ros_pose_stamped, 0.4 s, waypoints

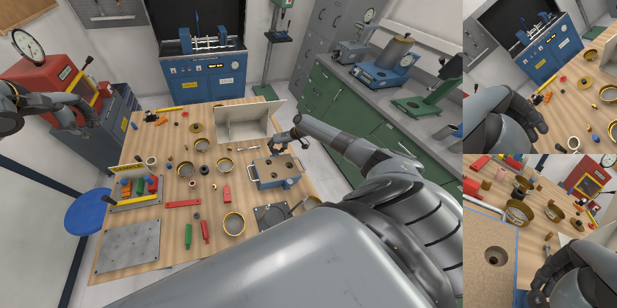R 508 -457 960, 0 0 -100, 62 78 0, 24, tips 15 24 124, 25 64 124, 6 66 123, -13 40 66. L 548 216 1345, 1 0 -100, -97 26 -1, 26, tips 16 -25 124, 25 -68 124, 6 -68 125, -13 -40 67. Base. Head -22 54. Camera 120 -28 1647, 54 -22 -81, -38 -92 0
right_pose: {position: {x: 0.5077, y: -0.4568, z: 0.9600}, orientation: {x: 0.328, y: 0.945, z: 0.002, w: 0.000}}
right_gripper: {position: 0.0245}
right_thumb: {thumb_x: 0.0155, thumb_y: 0.0242, thumb_z: 0.1235}
right_index: {index_x: 0.0251, index_y: 0.0639, index_z: 0.1242}
right_middle: {middle_x: 0.0056, middle_y: 0.0664, middle_z: 0.1234}
right_ring: {ring_x: -0.0131, ring_y: 0.0404, ring_z: 0.0656}
left_pose: {position: {x: 0.5483, y: 0.2159, z: 1.3447}, orientation: {x: -0.610, y: 0.792, z: -0.002, w: 0.001}}
left_gripper: {position: 0.0263}
left_thumb: {thumb_x: 0.0164, thumb_y: -0.0253, thumb_z: 0.1236}
left_index: {index_x: 0.0255, index_y: -0.0682, index_z: 0.1245}
left_middle: {middle_x: 0.0056, middle_y: -0.0680, middle_z: 0.1249}
left_ring: {ring_x: -0.0131, ring_y: -0.0404, ring_z: 0.0666}
base: {forward: 0.0000, left: 0.0000, turn_left: 0.000}
head: {pan: -0.390, tilt: 0.944}

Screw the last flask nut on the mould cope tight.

right_pose: {position: {x: 0.5066, y: -0.4544, z: 0.9611}, orientation: {x: 0.589, y: 0.808, z: 0.005, w: 0.000}}
right_gripper: {position: 0.0060}
right_thumb: {thumb_x: 0.0188, thumb_y: 0.0434, thumb_z: 0.1192}
right_index: {index_x: 0.0241, index_y: 0.0527, index_z: 0.1216}
right_middle: {middle_x: 0.0056, middle_y: 0.0578, middle_z: 0.1213}
right_ring: {ring_x: -0.0132, ring_y: 0.0404, ring_z: 0.0614}
left_pose: {position: {x: 0.5463, y: 0.2159, z: 1.3458}, orientation: {x: -0.610, y: 0.792, z: -0.003, w: 0.003}}
left_gripper: {position: 0.0264}
left_thumb: {thumb_x: 0.0165, thumb_y: -0.0252, thumb_z: 0.1236}
left_index: {index_x: 0.0254, index_y: -0.0683, index_z: 0.1244}
left_middle: {middle_x: 0.0056, middle_y: -0.0681, middle_z: 0.1249}
base: {forward: -0.0001, left: 0.0000, turn_left: 0.000}
